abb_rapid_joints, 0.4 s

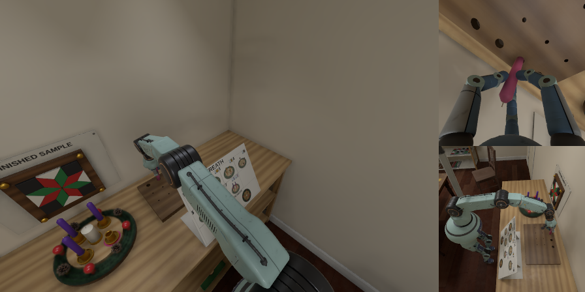R joints 4 67 42 -8 49 -95, 762 -78 105, 29 -13 -95, -8 98 -16, 15, tips 0 -15 146, 15 8 146, -13 8 146. Torso joints 315. Base. Camera 30 148 782, 56 -57 -60, -71 -70 0
MoveAbsJ [3.7,66.9,41.9,-8.1,49.3,-95.5], vmax, fine, tool0;
g_MoveTo 15.4;
Set_thumb [0.0,-15.0,145.9];
Set_index [14.5,8.2,146.1];
Set_middle [-13.4,7.6,146.4];
Set_torso [314.8];
Set_base [0.0,0.0,0.0];

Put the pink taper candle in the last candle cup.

MoveAbsJ [2.9,60.8,45.6,-8.2,51.7,-94.9], vmax, fine, tool0;
g_MoveTo 0.8;
Set_thumb [0.0,-4.4,140.7];
Set_index [1.0,0.8,138.6];
Set_middle [0.8,-0.6,138.2];
Set_base [0.0,0.2,0.0];
